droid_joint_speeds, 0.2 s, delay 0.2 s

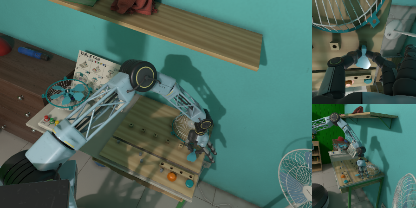R joints 50 63 -32 81 35 42 33, 325 -755 57, -7 -9 -99, -55 -83 11, 8, tips 0 -17 175, 30 117 164, 0 14 177, -30 117 163. Torso joints 568. Camera -314 -244 1151, 67 -22 -71, -18 -97 14

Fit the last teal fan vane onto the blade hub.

[-0.27, -0.37, 0.09, 0.52, -0.08, -0.24, -0.52, 1.00, 0.000, 0.000, 0.000, 0.000, -0.024, 0.012, 0.000, 0.000, 0.000, 0.000, -0.025, 0.014, 0.001]
